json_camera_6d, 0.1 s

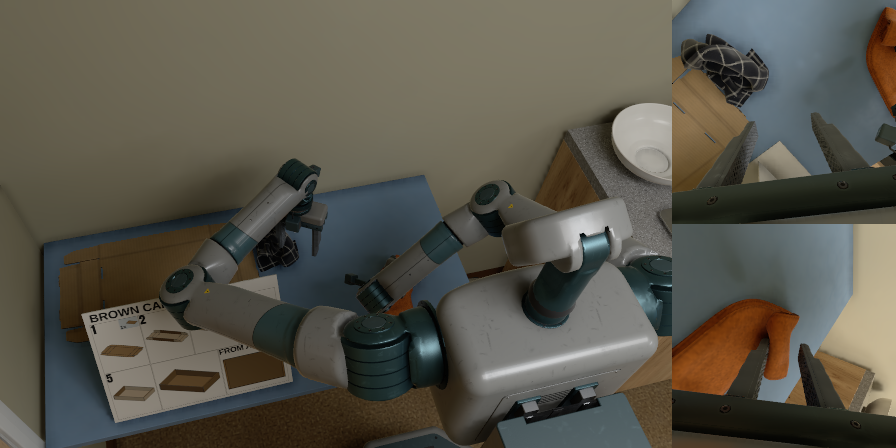R 179 122 1765, 34 -17 92, 33 -90 -29, 40. L -92 53 1636, -3 58 82, 96 25 -13, 74. Base. Camera 1550, 4 -57 -82
{"right": {"position": [0.179, 0.122, 1.765], "rotation": [-0.878, -0.409, 0.251, 0.334, -0.896, -0.292], "gripper": 0.040}, "left": {"position": [-0.092, 0.053, 1.636], "rotation": [0.277, -0.780, 0.561, 0.960, 0.245, -0.132], "gripper": 0.074}, "base": [0.000, 0.000, 0.000]}

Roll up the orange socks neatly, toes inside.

{"right": {"position": [0.172, 0.129, 1.754], "rotation": [-0.878, -0.407, 0.253, 0.340, -0.901, -0.269], "gripper": 0.040}, "left": {"position": [-0.092, 0.053, 1.636], "rotation": [0.277, -0.780, 0.561, 0.960, 0.245, -0.132], "gripper": 0.074}, "base": [0.000, 0.000, 0.000]}
